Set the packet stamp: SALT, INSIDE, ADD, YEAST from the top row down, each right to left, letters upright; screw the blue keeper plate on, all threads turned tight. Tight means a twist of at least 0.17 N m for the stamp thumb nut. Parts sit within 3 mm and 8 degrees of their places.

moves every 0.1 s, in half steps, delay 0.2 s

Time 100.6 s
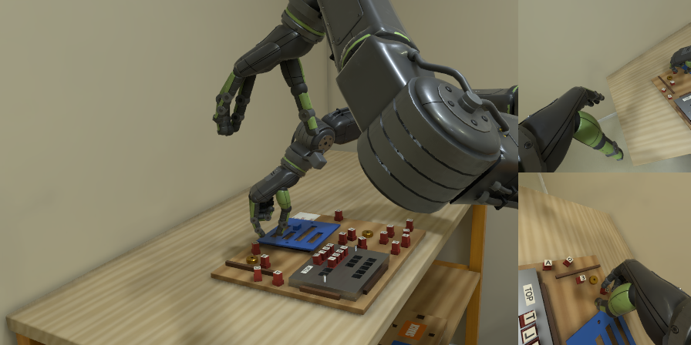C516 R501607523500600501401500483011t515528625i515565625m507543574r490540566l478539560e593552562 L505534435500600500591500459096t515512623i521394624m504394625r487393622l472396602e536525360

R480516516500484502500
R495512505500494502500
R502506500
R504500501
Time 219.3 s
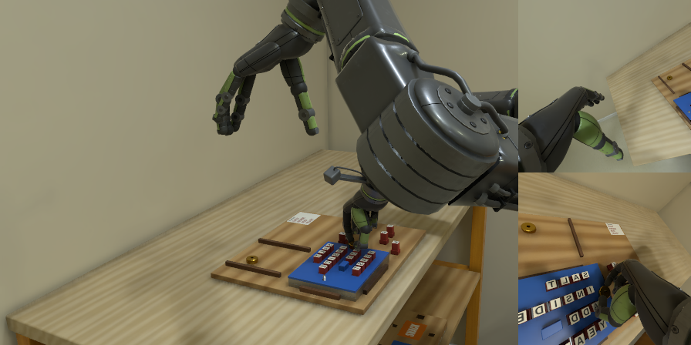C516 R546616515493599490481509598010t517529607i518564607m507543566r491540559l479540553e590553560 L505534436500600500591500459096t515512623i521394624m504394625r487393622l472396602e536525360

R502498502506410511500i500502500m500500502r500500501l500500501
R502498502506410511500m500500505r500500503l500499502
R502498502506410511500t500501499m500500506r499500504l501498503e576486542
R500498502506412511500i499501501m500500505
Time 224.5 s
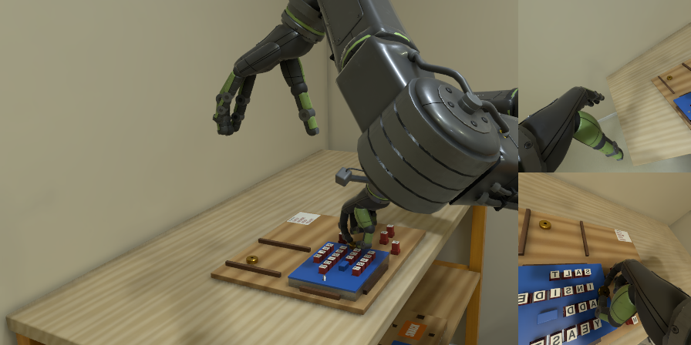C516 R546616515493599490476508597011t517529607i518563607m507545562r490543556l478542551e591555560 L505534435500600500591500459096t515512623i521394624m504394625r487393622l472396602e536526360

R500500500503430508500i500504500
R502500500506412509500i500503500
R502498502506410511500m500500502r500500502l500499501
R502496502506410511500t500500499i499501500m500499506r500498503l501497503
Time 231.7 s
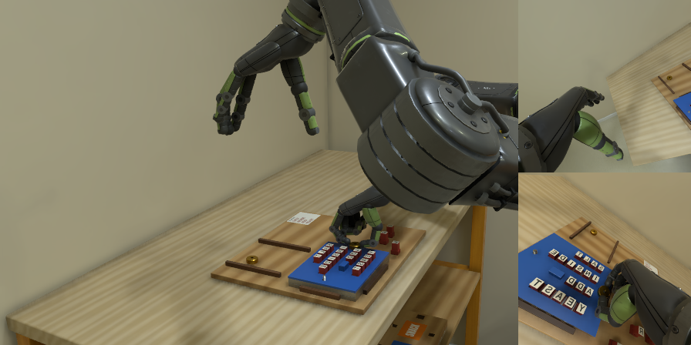C516 R546617515493599489417500556010t517528607i518563607m506544568r490541561l479540555e606550572 L505534436500600500591500459096t515512623i521394624m504394625r487393622l472396602e536526360

R502498498494584491500t501510495i501492497m500500498r500500498
R502498498497558492500t500504498i500497499m500500501r500499501e464508468
Rt500499500i500501500l500500501e481488483
R500500500501474504500t500496500i500503500e508470509
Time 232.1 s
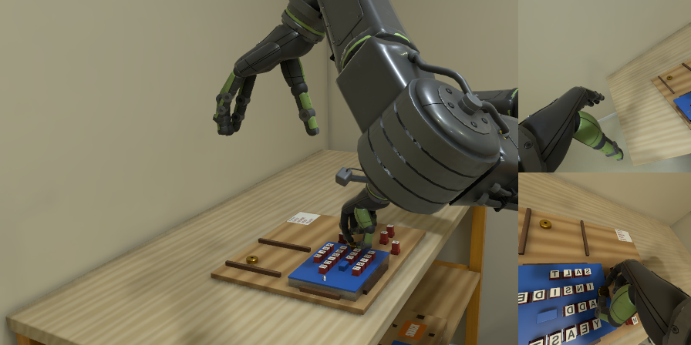C516 R546617515493599489470508595010t517528608i518563607m507544565r490541558l479540553e592555562 L505534436500600500591500459096t515512623i521394624m504394625r487393622l472396602e536526360

R500500500504432510500i500504500
R504498501506414509500
R504498501506410511500m500500502r500500502l500500502
R502498502506412511500t500500499i499501501m500500505l500499504
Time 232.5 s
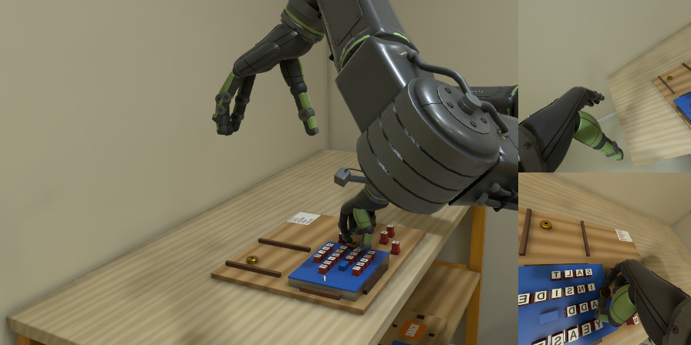C516 R546617515493599489456507590014t517526607i518566607m506544566r490540559l478540554e594550563 L504534435500600500591500459096t515512623i521394624m504394625r487393622l472396602e536525360

R502498502506412511500m500500506
R500498502506410511500m500500505r500500502l501500504e577482537
R500496502506410511500t500506499i500495500m500500504r500500505l501500503
R500498500506410511500t500505500e554468521
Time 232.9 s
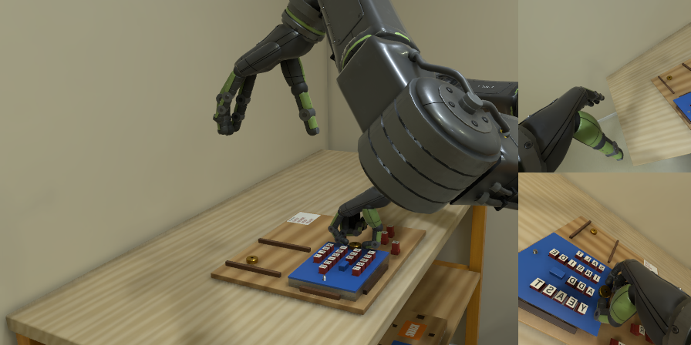C516 R546617515493599490409498542016t517525607i517568607m506543571r490540561l478539557e609548573 L505534436500600500591500459096t515512623i521394624m504394625r487393622l472396602e536525360

R502498500504416511500i501495500l500500501
R500496502503444508500t500501500i500501500
Rt500502498i501496498m500500499r500500499l500500499
R502500498497528496500t500501498m500500497r500500498l500500498e505536505
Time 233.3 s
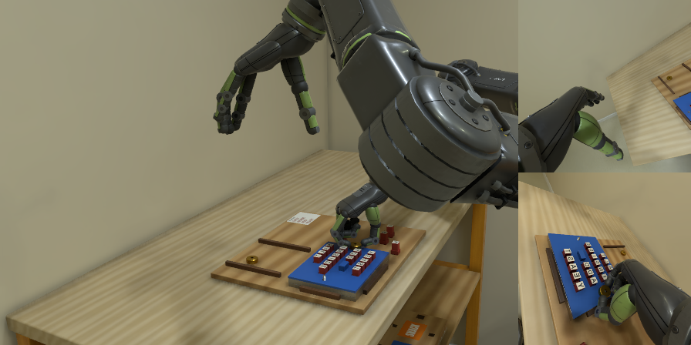C516 R546617515492599490404490476010t517529607i517565608m507543574r490540566l479539560e620541577 L505534436500600500591500459096t515512623i521394624m504394625r487393622l472396602e536525360

R502500500494570491500t500502498i501495498r500500497l500500497
R502498502492588491500t501504499i500495499m500500497
R502498502492592491500t501504499m500500497r500501498l501501498
R502498500494592491500t501505498i501494498r500501498l501501498e425522468
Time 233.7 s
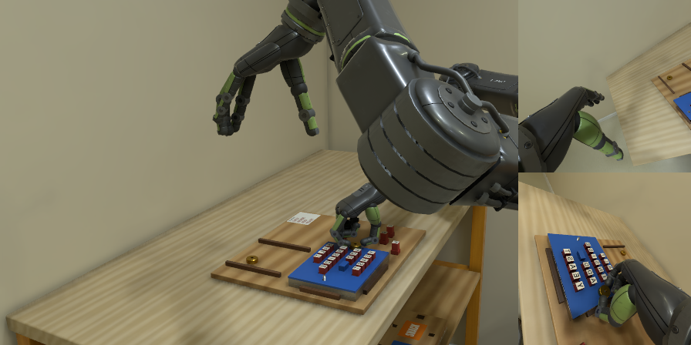C516 R546617515493599490401492491010t517529606i518564607m507543572r490540564l479539558e620546578 L505534436500600500591500459096t515512623i521394624m504394625r487393622l472396602e536525360

R502500500494592489500i501493498m500500497
R502500500494590489500t500506497r499501498l500500498e419516453
R502500500494590489500t501507496m500501498r499501498l500500498e422504450
R502500500494592489500t500508496i501492498m500501498
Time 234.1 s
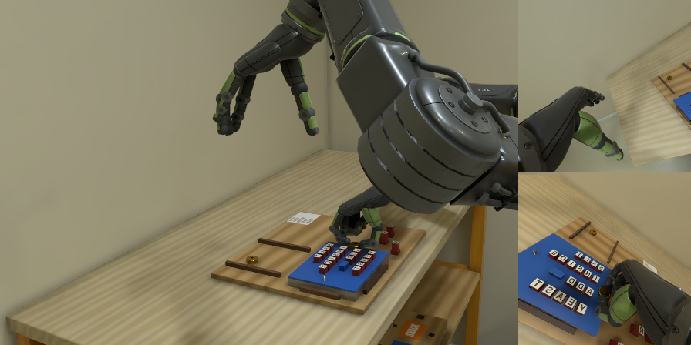C516 R546617515492599489418500557010t517529607i518564607m507543569r491541562l479540556e606552572 L505534435500600500591500459096t515512623i521394624m504394625r487393622l472396602e536525360

R502498500494584489500t501507497i501494498e448518456
R502500500494558491500t500502499i500498499m500499500l500500501e466506469
R502500500497522496500t500499500i500501500m500499501r500500501e483490485
R502500500503472504500t500496500i500503500e508474511
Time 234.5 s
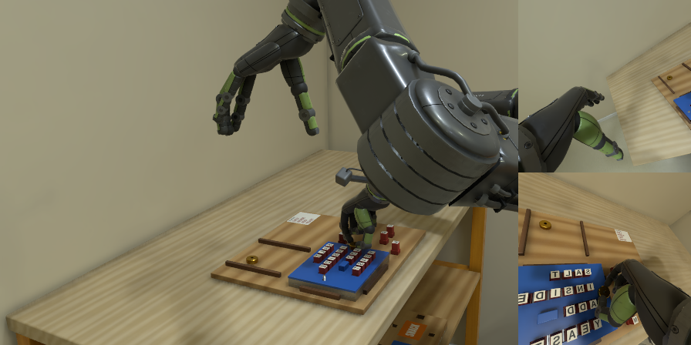C516 R546617515493599489476509597010t517528607i518563607m507544566r490542560l479540554e591555560 L505534435500600500591500459096t515512623i521394624m504394625r487393622l472396602e536525360

R502500500505430507500i500504500m500500501
R502500502506412509500
R502498502506410511500t500499500m500500502r500499501l501500501
R502496502506410511500t500500499i499501500m500500504r500499503l500500502
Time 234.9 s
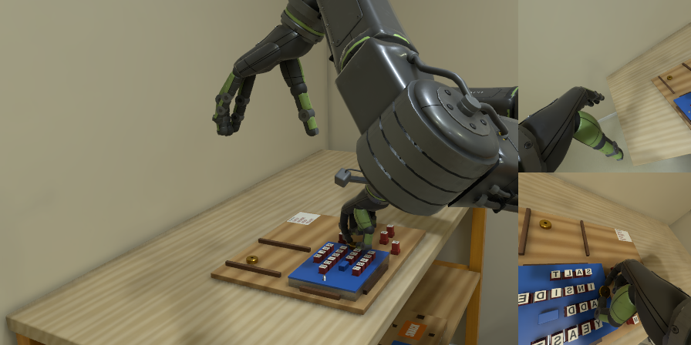C516 R546617515493599490457506590014t517526607i518566607m507543567r490542561l478540555e593551563 L505534435500600500591500459096t515512623i521394624m504394625r487393622l472396602e536526360

R502498502506410511500m500500505r500498503e576484542
R500498500504410511500r500499503l500500502
R500496500504410511500t500505500i500496501m500500503r500500503l501499503
R502498502506410511500e554468519
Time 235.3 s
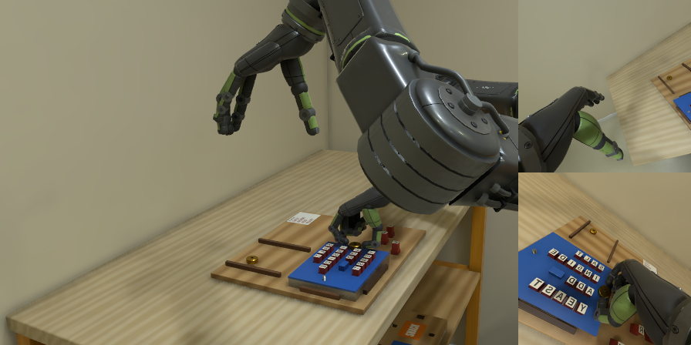C516 R546617515493599490409498542016t517525607i517568607m507543571r490540563l478540557e609548573 L505534436500600500591500459096t515512623i521394624m504394625r487393622l472396602e536526360

R502498502506416511500i500496501
R500496500501448508500t500503500i500500499
R500498500t500501500
R502498500500498500500t500502498i501495498m500500499r500500499l500500499
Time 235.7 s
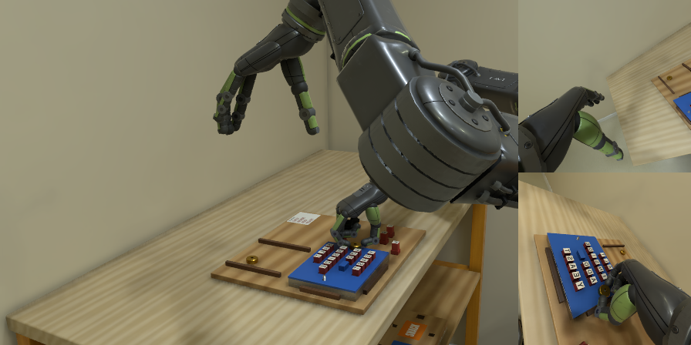C516 R546617515492599490403490476010t517529607i517565608m507543574r490540566l479539559e620541577 L505534436500600500591500459096t515512623i521394624m504394625r487393622l472396602e536525360

R500498500t501506496i502490496m500500497r500500497l500500497
Rl501500497
Rt500505498i501493498m500500497r500500497
R502498500500504500500t500506497m500500497r500500497l501501498
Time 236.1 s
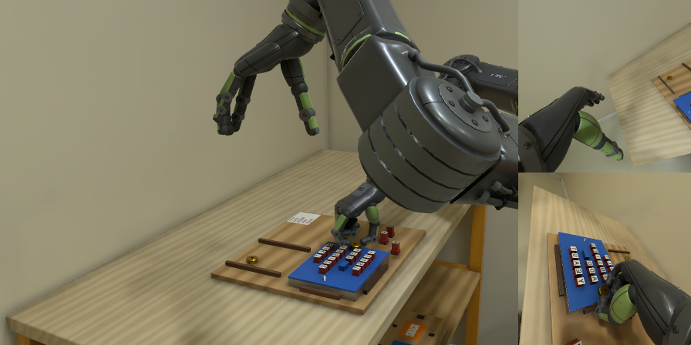C516 R546617515492599489406489469010t518529606i518564607m507543572r490540564l479539558e620539577 L505534436500600500591500459096t515512623i521394624m504394625r487393622l472396602e536525360

R504498499500512498500t500507497i501492498m500500497l500500498
R504500501497534496500t501508496i501492497m500500497r500500497l500500498
R502500502495558495500t501509496i501491496m500500497r500500497l500500498
R502500502494576491500i502490496m500500497l500501498e463532488
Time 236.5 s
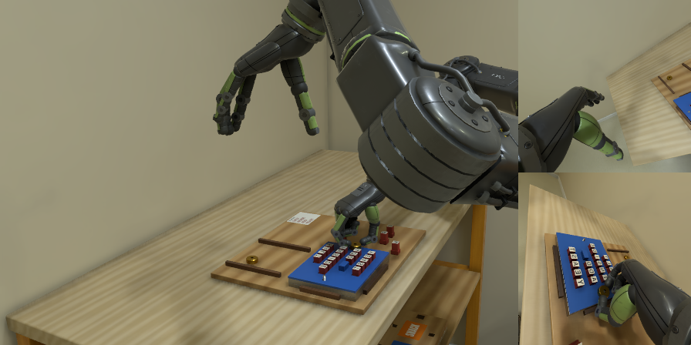C516 R546617515492599490404489473010t517529607i518564608m507543569r490540561l479540555e621540577 L505534436500600500591500459096t515512623i521394624m504394625r487393622l472396602e536525360

R502500502494586489500t501510495m500500497r500501498l500501498
R502500500494590489500t501511495i502489496m500501498e425518468
R502500500494592489500t501512494r500501499l500501499
R502500500494590489500t502513493i501489496m500501499r500501499e421516455
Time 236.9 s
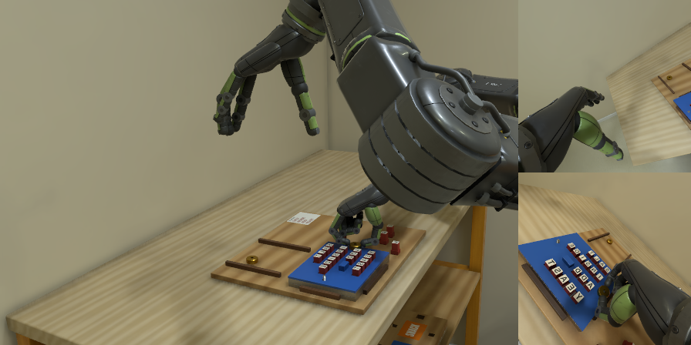C516 R546617515493599489403495525010t517529607i518563607m507543565r490540559l479540553e614548575 L505534435500600500591500459096t515512623i521394624m504394625r487393622l472396602e536526360

R504500499494590489500t502514492l500501499
R504500499494590489500e437520454
R502500500494584489500t501511494i501492497r500501499
R502500500495558493500t500504498i500497499r499500500
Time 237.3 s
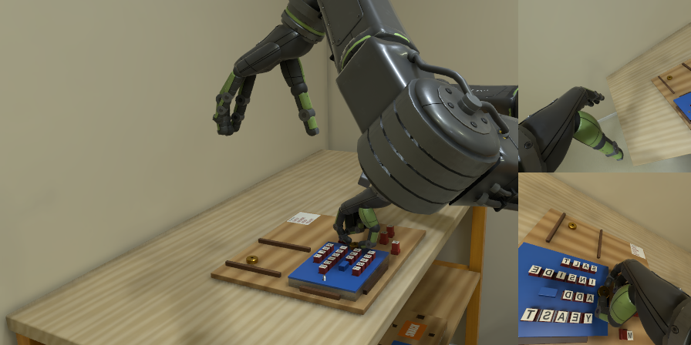C516 R546617516493599490442504581010t517528608i518563607m507545564r490541557l478541552e598552566 L505534435500600500591500459096t515512623i521394624m504394625r487393622l472396602e536526360

Rt500499500i500501500r500500501l500500501
R502500500500472502500t500496500i500503500r500499501
R502500500503430508500t500495500i499504500e536480532
R502500502506412511500
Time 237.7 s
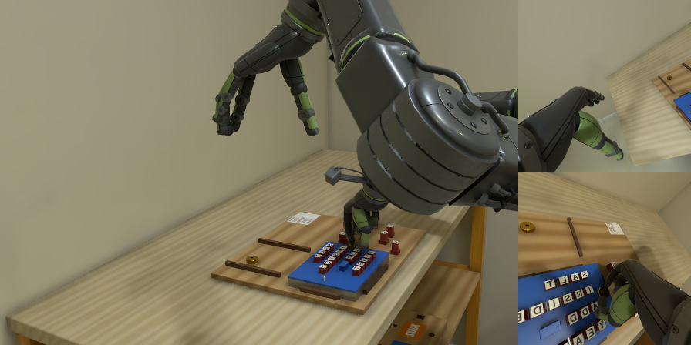C516 R546617515493599490481509598011t517528608i518563607m507545564r490542557l478542551e591555560 L505534435500600500591500459096t515512623i521394624m504394625r487393622l472396602e536525360

R502498502506410511500t500499499i500502500m500499502r500500501l500499501e562478544
R502498502506410511500t500501499i500502501m500499506r500498503l501498503
R502498500506410511500m500500506r500499506l500500503e577480544
R502498500506410511500m500500506l501499505
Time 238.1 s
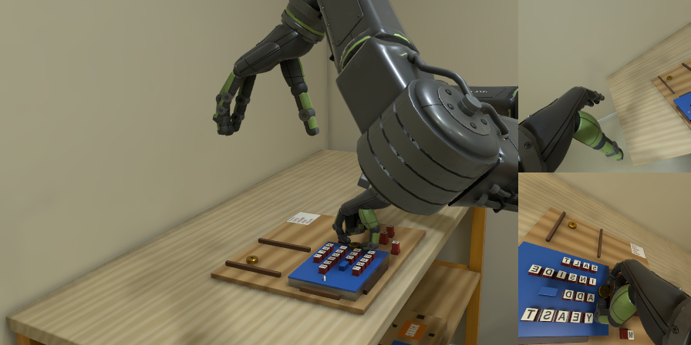C516 R546617515493599490429502570017t517523608i517567607m507544564r490541558l478541552e601551569 L505534435500600500591500459096t515512623i521394624m504394625r487393622l472396602e536526360

R500496502506410511500t500506499i500495500m500500506r500501505l501499505
R500498502506412511500i500495500e552468517
R502498500504416510500i500495500
R502498500501442508500i500501500
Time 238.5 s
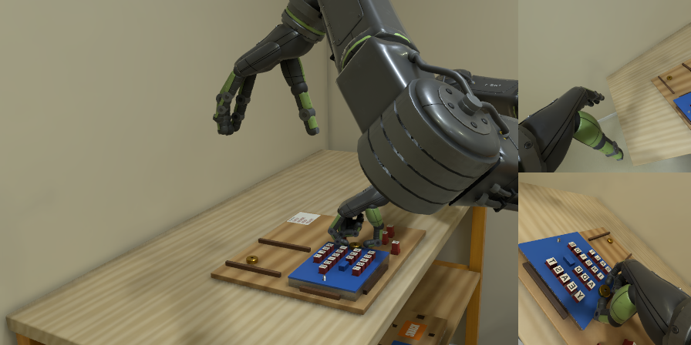C516 R546617515493599490401494509015t517525607i517567608m507544572r490540564l479540558e617547577 L505534436500600500591500459096t515512623i521394624m504394625r487393622l472396602e536526360

R502498500t500498500i500499499
R502500500497528496500t500501499i501495498m500500499r500500499l500500499
R502498500496570490500i501495498m500500497r500500498l500500498e483546497
R502498502494588491500i501495499r500500497
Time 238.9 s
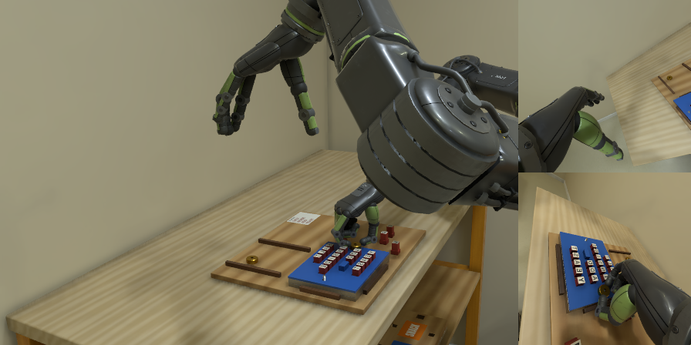C516 R546617515492599489406488467010t517529606i517566608m507544574r490540566l479539560e621540578 L505534436500600500591500459096t515512623i521394624m504394625r487393622l472396602e536526360

R502498502492592491500t501502499i501495498m500500497l500500498e439528478
R502498502492592489500t501504499i501494498m500500497r500500497l500501498
R502498502494592489500i501493498
R502498500494590489500t500506498m500500498l500501498e418518451
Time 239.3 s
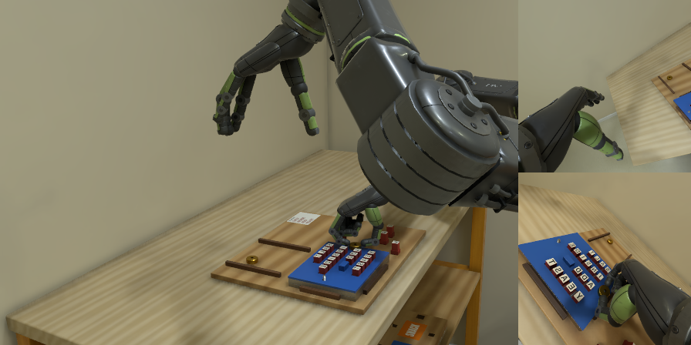C516 R546617515492599489403495525010t517529606i518564607m507544571r490540563l479539557e614548576 L505534435500600500591500459096t515512623i521394624m504394625r487393622l472396602e536526360

R502500500494590489500t500507497i501492498m500500498r499501498
R502500500494590489500t501508496i501492497l500500498
R502500500496584489500t501507497i501494498e448522458
R502500500497558492500t500502499i500498500m500500501r500500501l501500500e464506468
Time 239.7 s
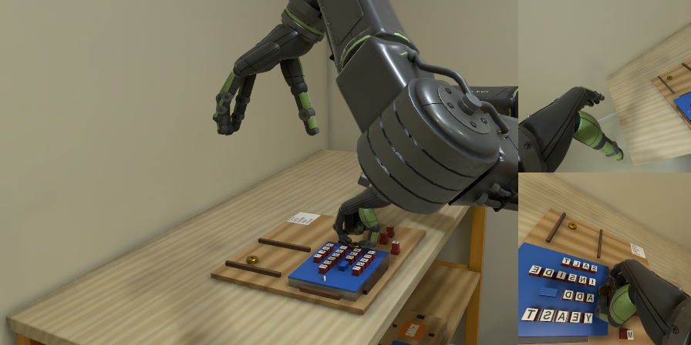C516 R546617515493599489442505581010t517529607i518563607m507544568r490541561l478540555e598552567 L505534436500600500591500459096t515512623i521394624m504394625r487393622l472396602e536526360

Rt500499500i500501500r501499501l500500501e483486487
R502502502501472504500t500496501i500504500e510470512
R502500502503430508500t500495501
R502498502506412509500
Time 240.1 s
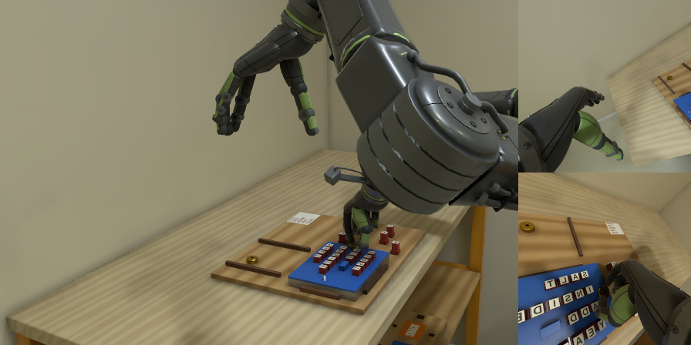C516 R546617515493599490481509598010t517528607i518563608m507544568r490541561l479540555e590554560 L504534435500600500591500459096t515512623i521394624m504394625r487393622l472396602e536525360

R502498502506410511500t500499499i499502500m500500501r500500501l501500501
R502498502506410511500m500500503r500500502l501499502
R500498502506410511500m500500504l501499503
R500498502506410513500t500501499m500500504r499500502e580482539
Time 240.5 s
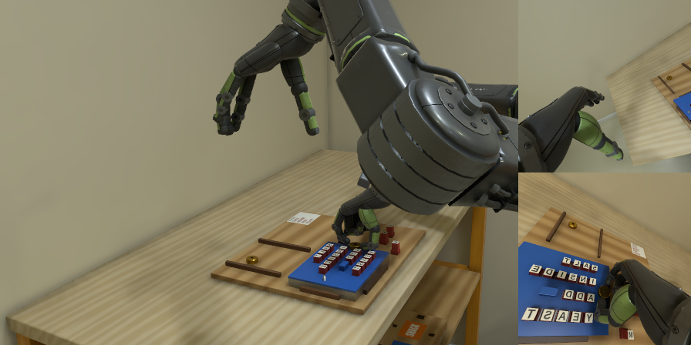C516 R546617515493599489423502564016t517524608i518568608m507544569r491540561l479540556e605549571 L505534436500600500591500459096t515512623i521394624m504394625r487393622l472396602e536526360

R502498500506410513500t500506499i500495500r499500503l500500503
R502498500506410511500l500500502
R502498502506416509500r500500502e530456507
R500496502503442508500i500501500
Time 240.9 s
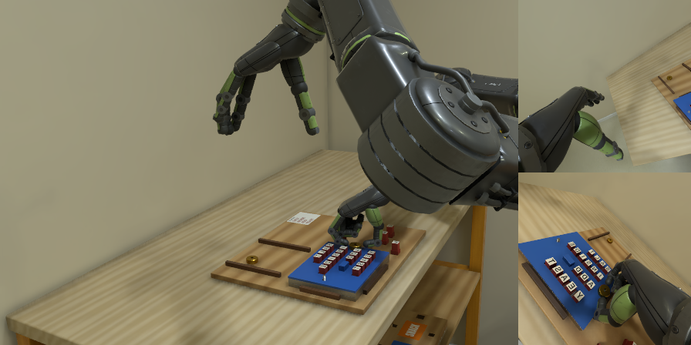C516 R546617515492599490401493509015t517526607i517567608m507544573r490540564l479539558e617546577 L505534436500600500591500459096t515512623i521394624m504394625r487393622l472396602e536525360

Re504494499
R502500498497528496500t500498500i500497499
R502500500494570491500t500501499i501494498m500500499r500500498l500500498
R500498502492588491500m500500498
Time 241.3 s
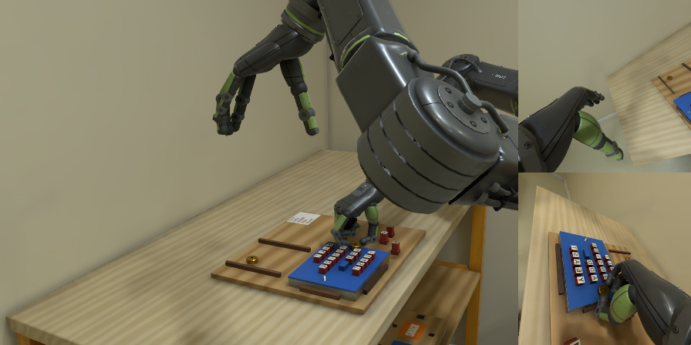C516 R546617515492599490406489467010t517530606i517566608m507544574r490540566l479539560e621540578 L505534436500600500591500459096t515512623i521394624m504394625r487393622l472396602e536526360

R500498502492592491500t501502499m500500497r500500497l500500497
R502498502494592491500t501503499m500500497r500501498e428522470
R504498501494592489500t501505498i501494498m500500497r500501498l500501498
R502500500494590489500t500506498r500501498l500501498e419512455
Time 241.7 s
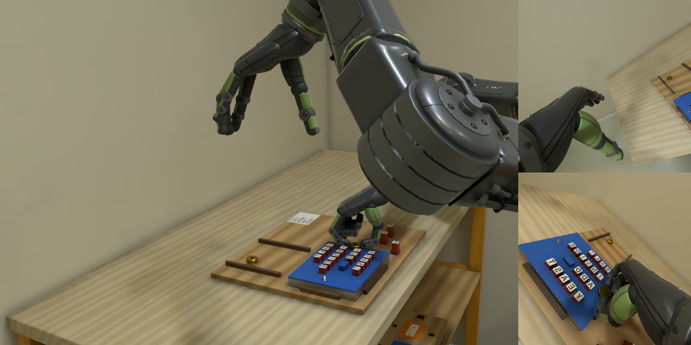C516 R546617515493599489403496525010t517529606i518564607m507544572r490540564l479539558e615550576 L505534435500600500591500459096t515512623i521394624m504394625r487393622l472396602e536526360

R502500500494590489500t500507497i501493498m500500498r500501498e422508450
R502500500494590489500m500500498r500501498l501500498
R502500502494584489500t500508496i501492497e448518456
R502500502497552492500t501509495m500501498r500500498
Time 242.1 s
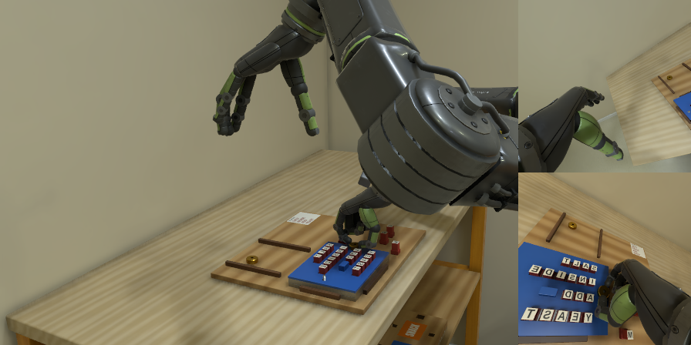C516 R546617515493599489441505581010t517529607i518564607m507544569r490541561l478540555e598553567 L505534435500600500591500459096t515512623i521394624m504394625r487393622l472396602e536526360

R502500500500518498500
Rt501511495i501491497m500501498l500501499
Rt501511494r500501498
Rt501509496i501492498r500501499
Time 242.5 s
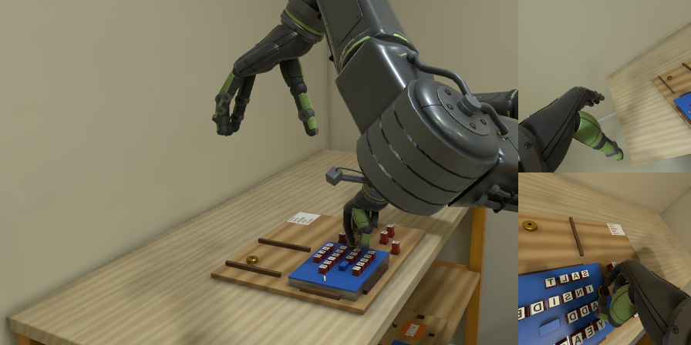C516 R546617515493599490478509597010t517529607i518563607m507545566r490541559l479540554e591556561 L505534435500600500591500459096t515512623i521394624m504394625r487393622l472396602e536526360

R502500502498506498500t500503498i500497499r499500500l500499500
R502500502498504498500t500499500i500501500m500500501r500499501l500499501e495482497
R500502500503470504500t500496501i500504500e508468511
R500500502506432509500
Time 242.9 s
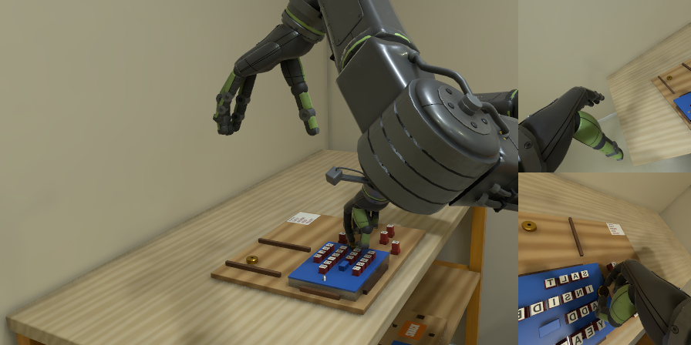C516 R546617515493599489480509598010t517529607i518563607m507545565r490542558l479541553e591556560 L505534435500600500591500459096t515512623i521394624m504394625r487393622l472396602e536526360

R502500502506414511500t500496501
R504498501506410511500t500498499m500499501r500500501l501500501
R502496502506410511500t500500498i500501500m500499504r500499504l500500502
R500496502506408511500m500499505r500499504
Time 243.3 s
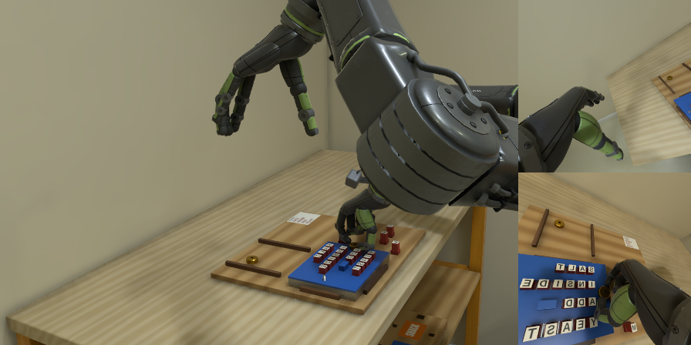C516 R546617515493599490442504581016t517525608i518567607m507545566r490541559l478540554e597550566 L504534435500600500591500459096t515512623i521394624m504394625r487393622l472396602e536525360

R502498500506410511500i499501500m500500506r500499504e580484539
R502498500506410511500t500505500i500496501m499500505r500500504l501499504
R500498500506410511500e552466517
R500496502504416510500i501495500
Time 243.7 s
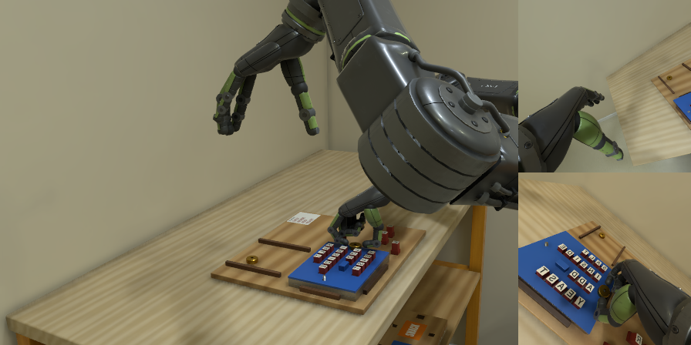C516 R546617515493599490404496526016t517525606i518568607m507544571r490540563l478540556e613547575 L505534436500600500591500459096t515512623i521394624m504394625r487393622l472396602e536525360

R502496502501442508500t500503500i500501499l500500501
Ri500501499
R504500497497528496500t500502500e503538504
R502500498494570491500t500500499i501494499m500500499r500500499l500500499
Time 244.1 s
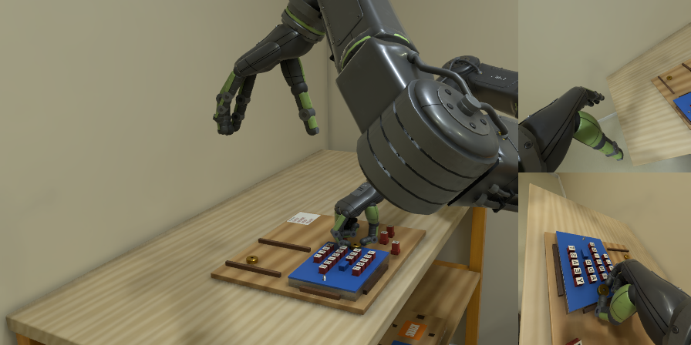C516 R546617516492599489406488467010t517530607i518566608m506544574r490540566l479539559e621539577 L505534436500600500591500459096t515512623i521394624m504394625r487393622l472396602e536526360

R500498500494590491500i501494499m500500498r500500498l500500498
R500498502494592491500t501501499m501500497r500500497e441534478
R502498502494592489500m501500497l500501498
R502498500494590489500t500503499i500497499r500501498e420518461
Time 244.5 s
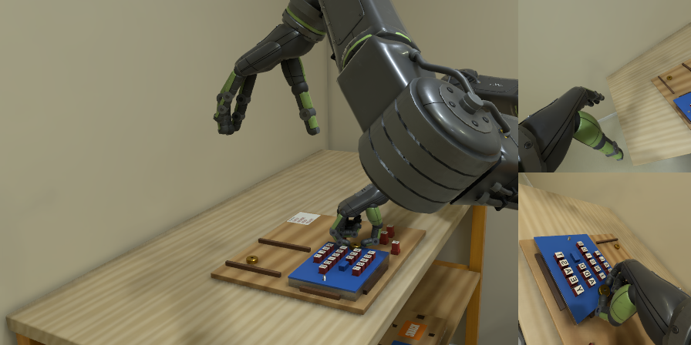C516 R546617515492599489401493508010t517530606i518565608m506544573r490540565l479539559e618549577 L505534436500600500591500459096t515512623i521394624m504394625r487393622l472396602e536525360

R502500500494590491500
R502500502494590489500e422506449
R502500502494590489500t501504498m500500499
R502498502494586489500t500503498e445518453
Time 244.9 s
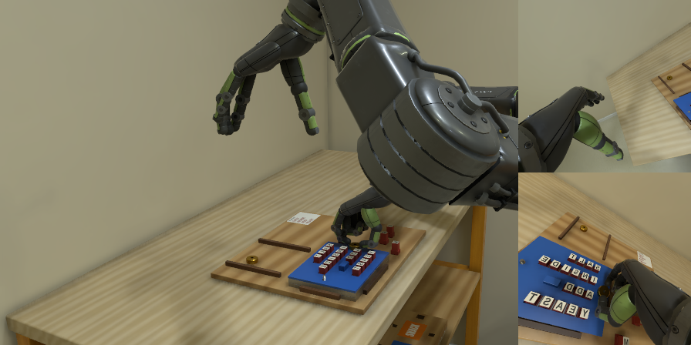C516 R546617515492599489428502570010t517529607i518564607m507544570r490541563l478540557e602554569 L505534435500600500591500459096t515512623i521394624m504394625r487393622l472396602e536525360

R502500502497560492500t500501499i500499500e464504470
Rt500499500i500501500m500500501
R502500502503472504500t500496501i500504500m500500501e508472509
R501500504503430508500
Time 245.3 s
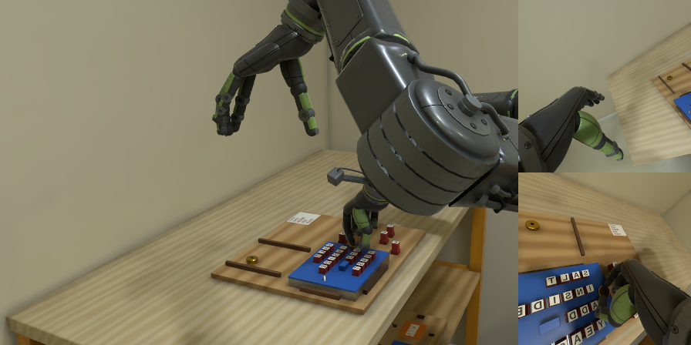C516 R546617515493599490481509598010t517529607i518564607m507544570r490541562l478540557e590555560 L504534435500600500591500459096t515512623i521394624m504394625r487393622l472396602e536526360

R502500502506412509500t500497500
R502498502506408511500m500500502r500500502l500500501
R502496500506410511500t500500499
R502496500506410511500m500500502l500500502
